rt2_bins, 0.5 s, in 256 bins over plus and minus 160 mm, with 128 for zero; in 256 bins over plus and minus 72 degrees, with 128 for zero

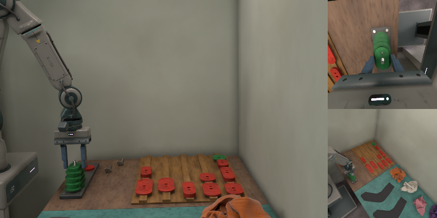R 347 28 87, 0 1 -100, -100 0 0, 47. Base. Camera 655 -1321 478, -1 99 -16, 100 0 -3

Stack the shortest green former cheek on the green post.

0 131 130 152 128 128 128 145 128 128 128
